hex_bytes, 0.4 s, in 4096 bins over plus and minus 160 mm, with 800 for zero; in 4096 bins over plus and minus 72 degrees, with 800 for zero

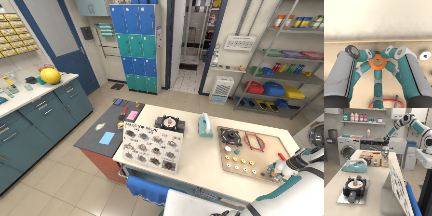R 743 821 264, 0 100 0, -34 0 94, 31, tips 0 -23 146, 22 -7 146, 13 18 146, -14 20 146, -23 -7 146. Base. Head 15 41. Camera 861, 0 66 75, 100 0 0

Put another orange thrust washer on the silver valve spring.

915965497800800800E4F800800800800800800800800800800800800800800800800800800800800
